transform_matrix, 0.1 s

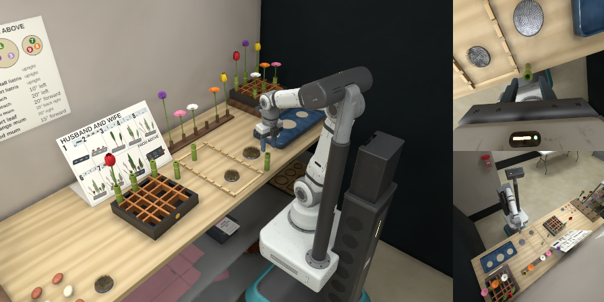R 326 -69 125, 0 0 -100, -25 -97 0, 44. Base. Camera -425 988 1034, 56 -59 -58, -74 -67 -2
matrix: 0.968 -0.253 0.005 0.326 -0.253 -0.968 -0.001 -0.069 0.005 0.000 -1.000 0.125; gripper: 0.044
base: 0.000 0.000 0.000

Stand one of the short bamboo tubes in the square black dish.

matrix: 0.968 -0.253 0.005 0.327 -0.253 -0.968 -0.001 -0.068 0.005 0.000 -1.000 0.117
